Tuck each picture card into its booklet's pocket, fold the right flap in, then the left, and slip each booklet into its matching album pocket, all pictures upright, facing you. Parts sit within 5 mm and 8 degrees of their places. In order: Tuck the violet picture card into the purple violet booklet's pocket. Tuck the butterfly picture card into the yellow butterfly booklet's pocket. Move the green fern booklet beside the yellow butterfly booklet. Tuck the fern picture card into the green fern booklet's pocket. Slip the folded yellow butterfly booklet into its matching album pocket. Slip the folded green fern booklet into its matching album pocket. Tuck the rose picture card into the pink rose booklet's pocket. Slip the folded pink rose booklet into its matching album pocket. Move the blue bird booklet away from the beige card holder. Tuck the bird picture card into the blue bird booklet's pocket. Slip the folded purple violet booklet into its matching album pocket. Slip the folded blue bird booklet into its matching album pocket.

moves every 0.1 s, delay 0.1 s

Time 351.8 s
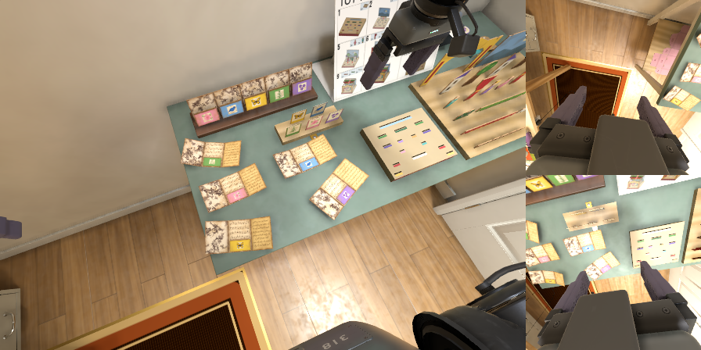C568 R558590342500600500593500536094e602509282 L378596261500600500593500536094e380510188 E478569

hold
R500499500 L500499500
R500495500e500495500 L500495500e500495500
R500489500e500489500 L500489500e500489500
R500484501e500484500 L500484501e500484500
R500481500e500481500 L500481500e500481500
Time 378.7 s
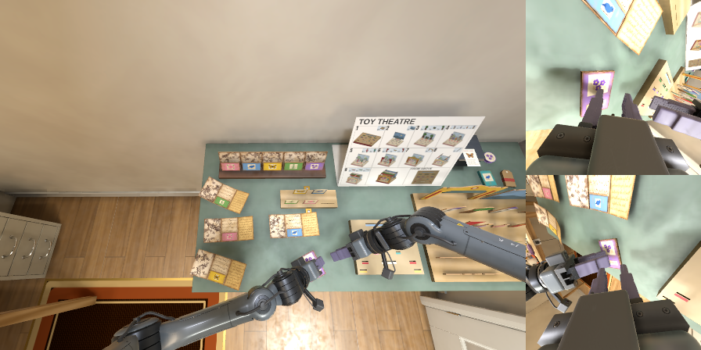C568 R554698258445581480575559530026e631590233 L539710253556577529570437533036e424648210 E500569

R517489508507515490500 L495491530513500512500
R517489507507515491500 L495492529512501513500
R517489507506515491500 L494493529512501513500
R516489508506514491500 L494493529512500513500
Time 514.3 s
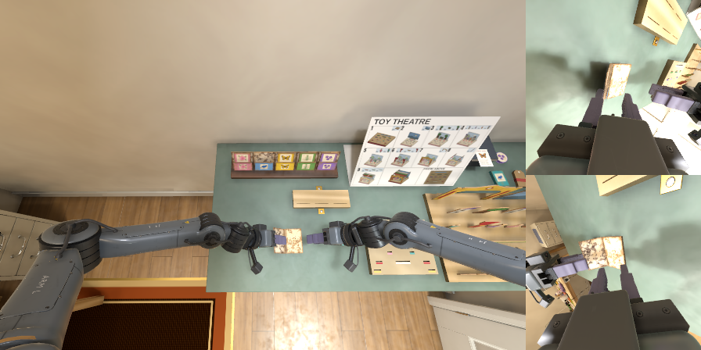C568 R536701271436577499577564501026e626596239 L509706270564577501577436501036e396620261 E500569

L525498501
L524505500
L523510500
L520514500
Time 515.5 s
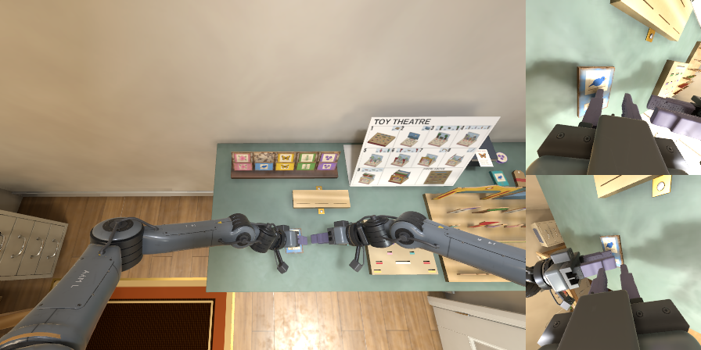C568 R538700271436577499577564501026e627595238 L527713270564577501577436501036e414627263 E500569

L488486500500500501500
L475485501501500503500
L464487500502500505500e469486502
L456488500503499506500e465482501
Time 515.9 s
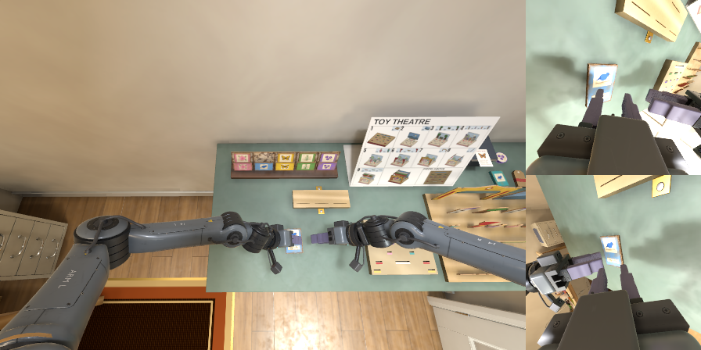C568 R538700271436577499577564501026e627595238 L520708270562579502579438501036e408624263 E500569

L452487500503499507500e463481498
L451487500502499507500e463480496
L452487500502499507500e464480494
L452487500503499507500e466479492
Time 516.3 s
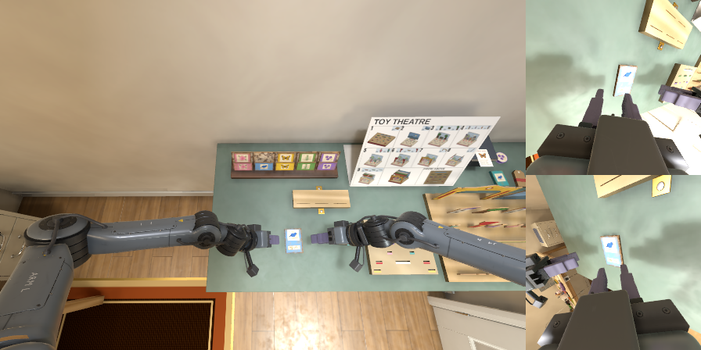C568 R538700271436577499577564501026e627595238 L496701271552585507585448499036e388614262 E500569

L451487500503499507500e467478490
L451487500502499507500e468477488
L451487500502499507500e469477485
L452487500503499507500e470476483
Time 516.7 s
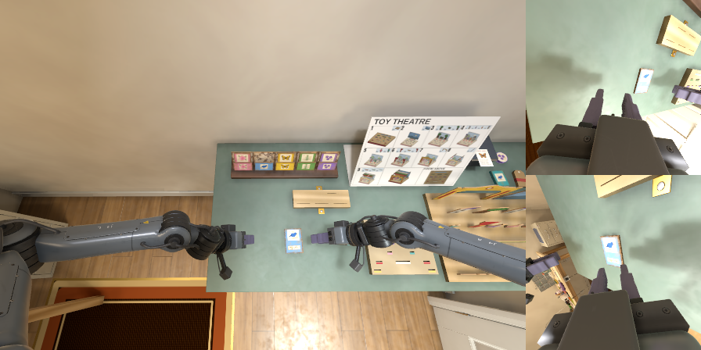C568 R538700271436577499577564501026e627595238 L474695271543590511590457499036e373603256 E500569

L452488500503499507500e472475482
L455488500502498507500
R499501500500500499540 L459489500502498506500
R494503502500500493540 L469492500502499505500
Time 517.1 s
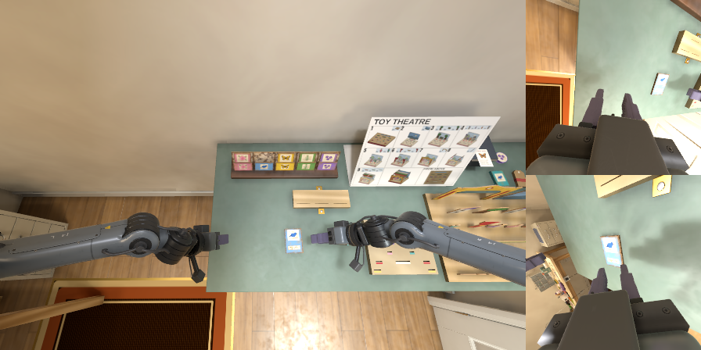C568 R538700271436577499577564501026e627595238 L454690271534593516594466500036e362593248 E500569

R487505505500500485540e488505521 L479495500501500504500
R484507507501500482540e481508528 L489497501
R484507507501500481535
R485508505500500481500
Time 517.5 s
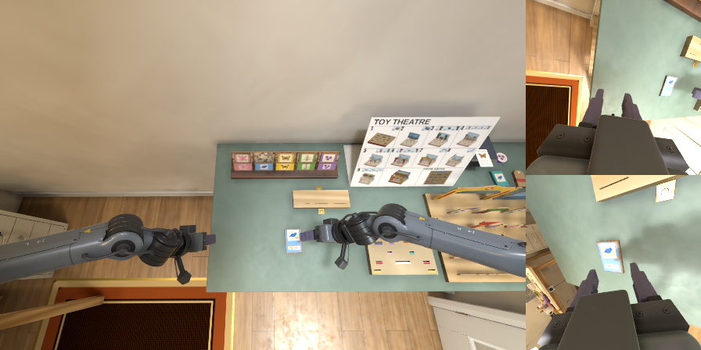C568 R532703273457590499590543501074e619599249 L448688271530594517595469499036e359591245 E500569

R485507506500500482500
R485507506500500482500
R485507506501500481500
R485507506501500481500
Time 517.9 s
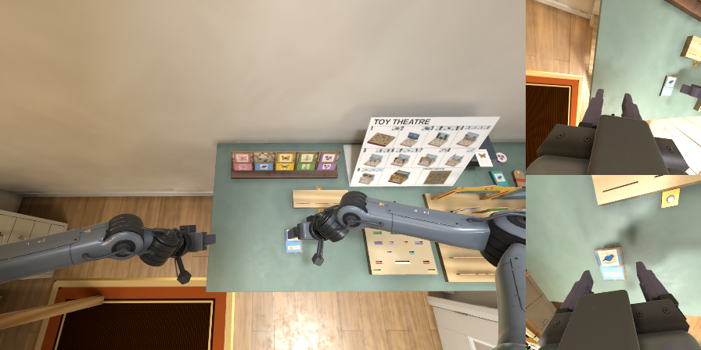C568 R526706275480598499598520501080e608603259 L449689271530594517595469499036e359591245 E500569

R487506505500500483500
R492503503500500490500
R497501501500500496500
R501501499
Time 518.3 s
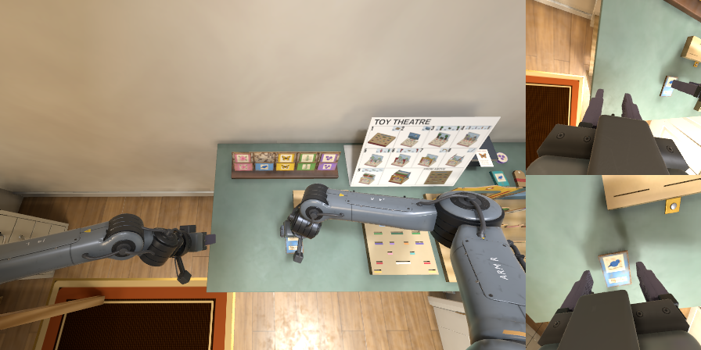C568 R521708277500600500600500501080e589608270 L449689271530594517595469499036e359591245 E500569

hold
hold
hold
R500510501e497501501
R500519502
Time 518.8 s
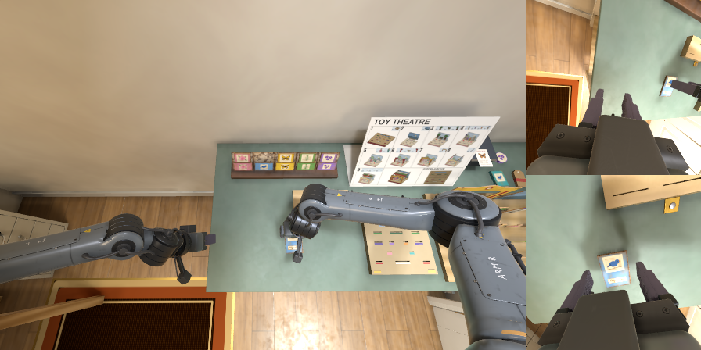C568 R521708277500600500600500501080e589608270 L449689271530594517595469499036e359591245 E500569

R500520502500499500500
R500517501
R500514501
R500512500
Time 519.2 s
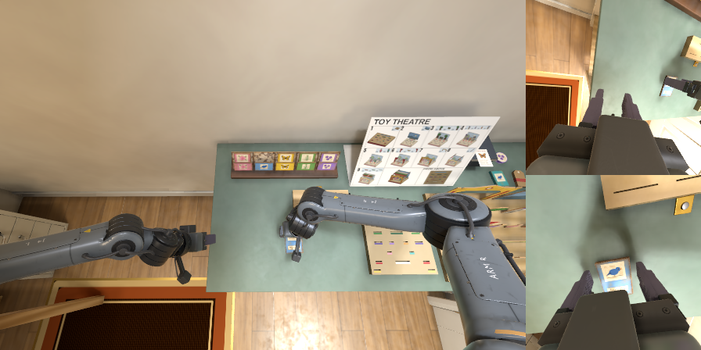C568 R521717278500600500600500502080e586612269 L449688271530594517595469499036e359591245 E500569

R500507500
hold
hold
R500500500500500500481
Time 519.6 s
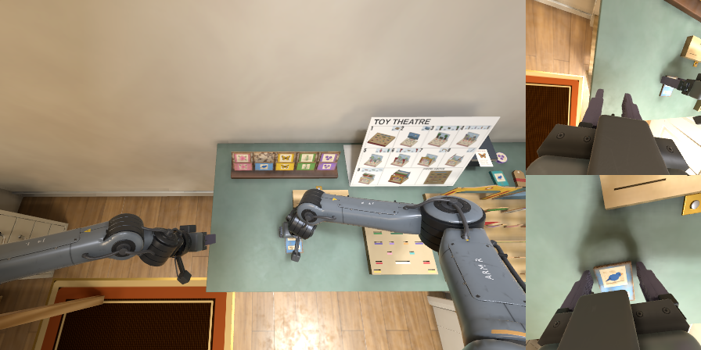C568 R522720278500600500600500502080e586612269 L449688271530594517595469499036e359591245 E500569

hold
hold
hold
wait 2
R500498501
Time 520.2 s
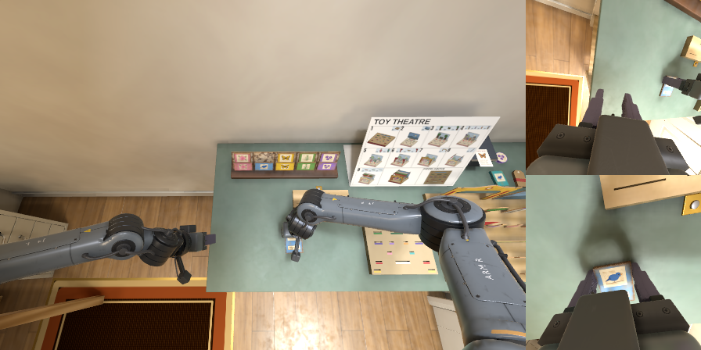C568 R521720278500600500600500502064e586612269 L449689271530594517595469499036e359591245 E500569

R498490504502500500500
R496482510504500500496
R490479523509500500500
R484480535515501500500e493490511
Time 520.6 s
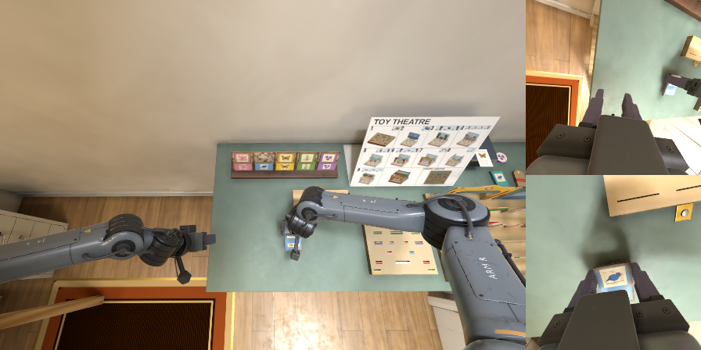C568 R519713283500600507600500502064e586610271 L449689271531594517595469499036e359591245 E500569

R481480542518501501500e490490512
R481479544518500501500e489492510
R481479544518500500500e488493510
R480479544519500500500e486493510
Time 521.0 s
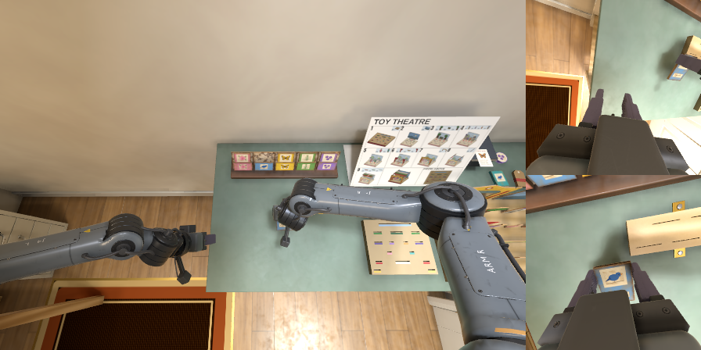C568 R512705300500595530600500501064e583607275 L449688271530594517595469499036e359591245 E500569

R481479544519501500500e486492510
R482480543518501501500e485490510
R481480544518500501500e483488511
R481479544519500500500e480487512
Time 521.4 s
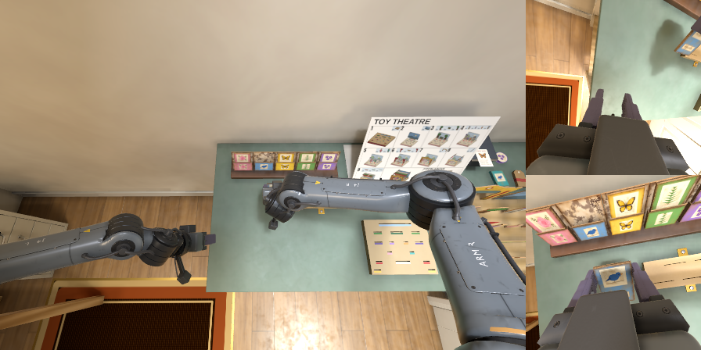C568 R504696319500583555600500500064e576603279 L449688271530594517595469499036e359591245 E500569

R482479542518500500500e478486512
R483481538516500501500e477485511
R487486530513500501500
R491490521509500500500
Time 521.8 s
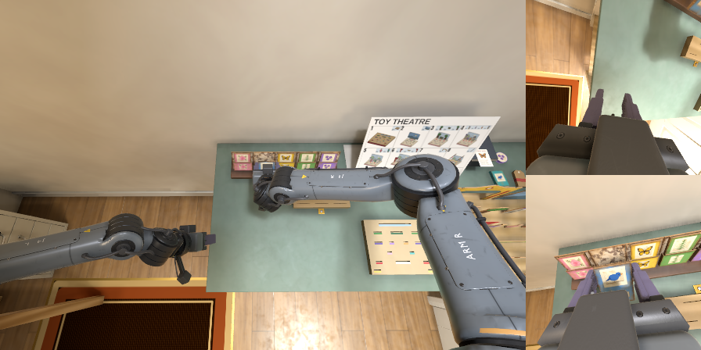C568 R496688337500567575600500500064e567597284 L449688271530594517595469499036e359591245 E500569

R495495511505500500500
hold
R500500500
hold
hold
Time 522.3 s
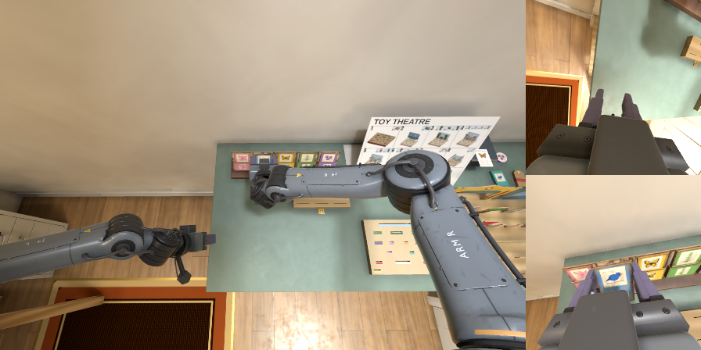C568 R495686341500562579600500500064e563595286 L449688271530594517595469499036e359591245 E500569

R500496509508501500500
R500493519515501500500
R500492524518500500500
R501493523517500500500
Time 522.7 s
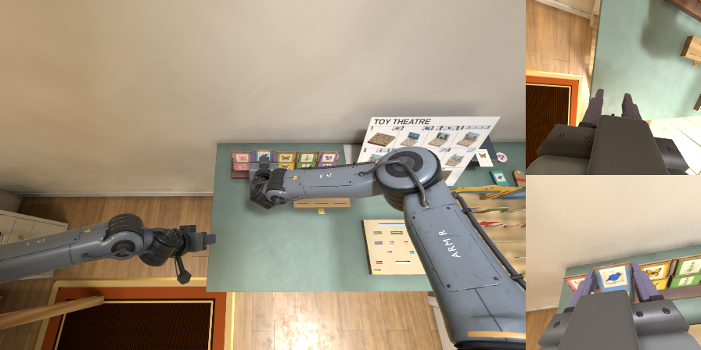C568 R495683348501547588600500499064e556593287 L449688271530594517595469499036e359591245 E500569

R501500516512500500500
R500507509507500500500
R500512501504500500500
R500514496
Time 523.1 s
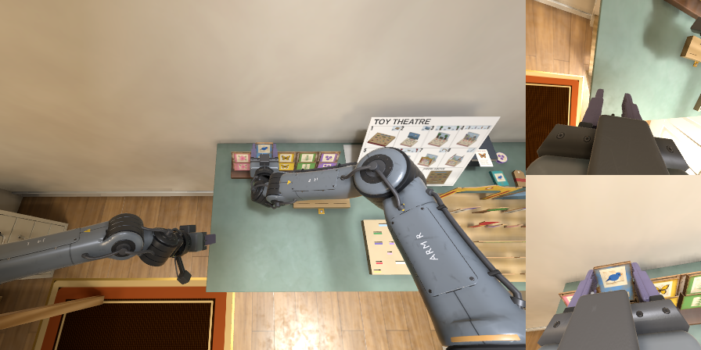C568 R495686353501534594600500499064e548595286 L449688271530594517595469499036e359591245 E500569

R499517494e498516493
R500520493e499519491
R501521492
R500518493
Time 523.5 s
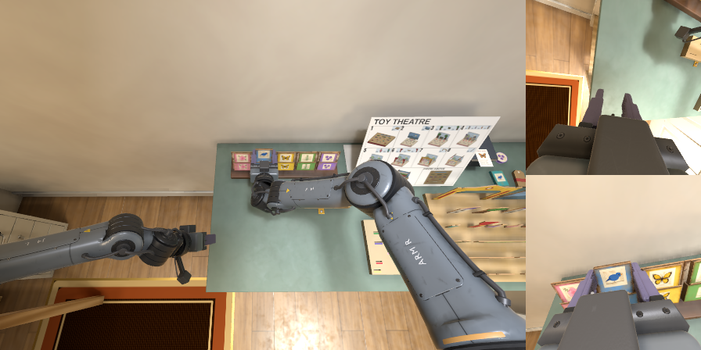C568 R495694350501534594600500499064e547603282 L449688271530594517595469499036e359591245 E500569

R499510496
R500503499
hold
hold
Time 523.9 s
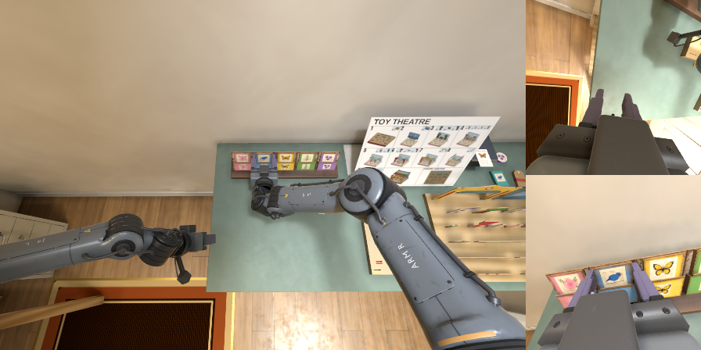C568 R495696349501534594600500499064e546605281 L449688271530594517595469499036e359591245 E500569

R500500500500500500510
R500500500500500500508
hold
hold
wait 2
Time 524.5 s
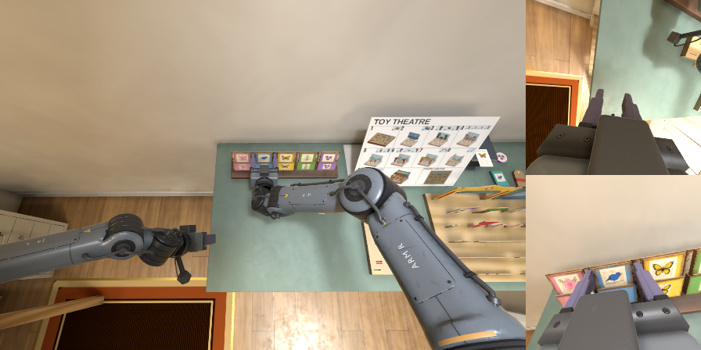C568 R495696349501534594600500499072e546604281 L449688271530594517595469499036e359591245 E500569

R500500498
R501496489
R503493479499500501500
R510493472495499503500
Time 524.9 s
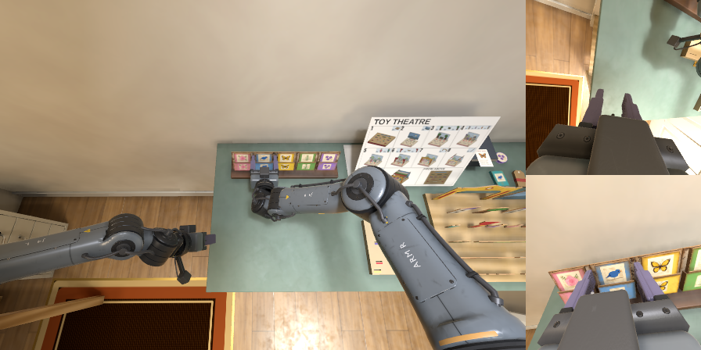C568 R495695344500535594600501499072e548603282 L449688271530594517595469499036e359591245 E500569

R519494468491499505500
R527494465487498507500
R531495462485498509500
R534496461486498509500
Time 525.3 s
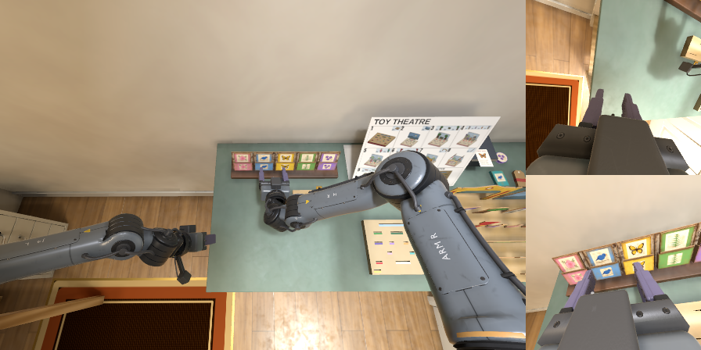C568 R506692328494551586599511501072e565593286 L449688271531594517595469499036e359591245 E500569

R534497460487498508500e544481498
R534497460488498507500e554494487
R535497459489498507500e561503477
R535497460490498506500e560505471
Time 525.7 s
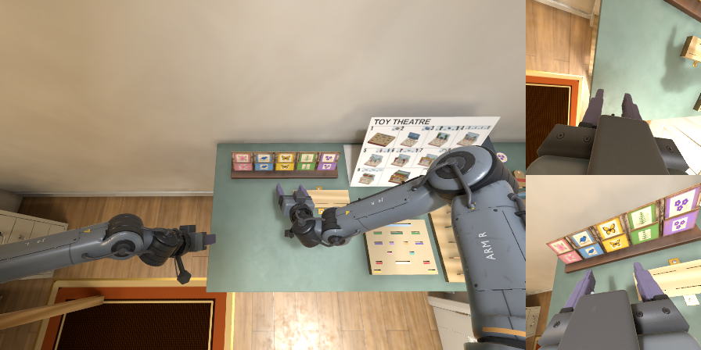C568 R518691313486563576598521501072e581589284 L449688271531594517595469499036e359591245 E500569

R533496460491498505500e556504467 L500500500
R531496462493498505500e551504463
R530497465495499504500e547505459
R524498472496499503500e537504462
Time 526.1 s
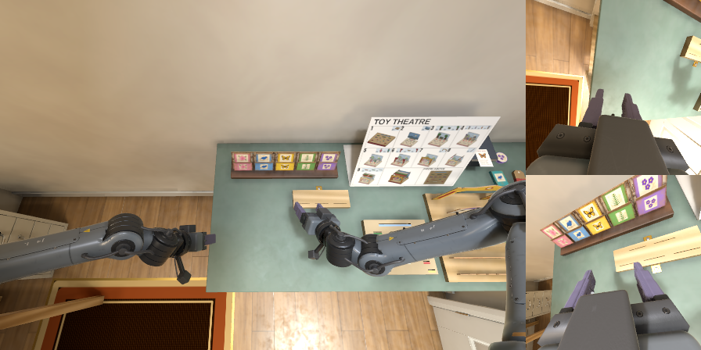C568 R534689294478571566596529500072e610591265 L449688271531594517595469499036e359591245 E500569

R516499481e527503470
R508499491499500501500e514503482
R503500497e507502490
hold
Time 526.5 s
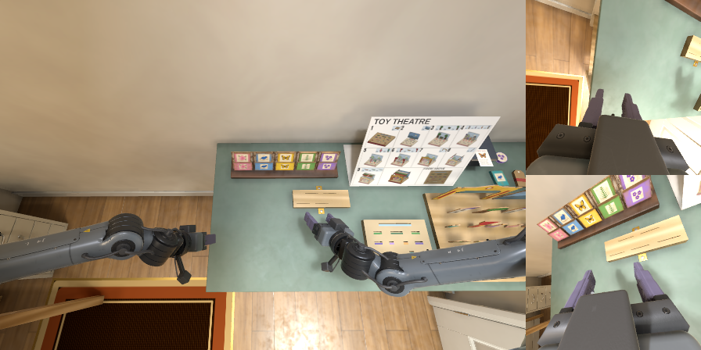C568 R539688288477573565595531499072e617592256 L449688271531594517595469499036e359591245 E500569

hold
R500500500
hold
hold
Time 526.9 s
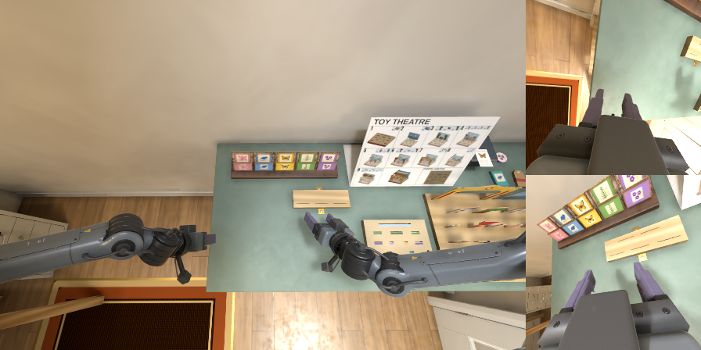C568 R539689288477573565595531499072e618592255 L449688271530594517595469499036e359591245 E500569

hold
hold
hold
hold
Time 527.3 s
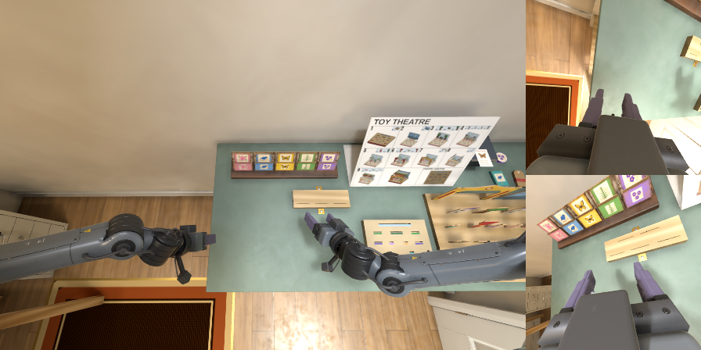C568 R539689288477573565595531499072e618592255 L449688271530594517595469499036e359591245 E500569

done
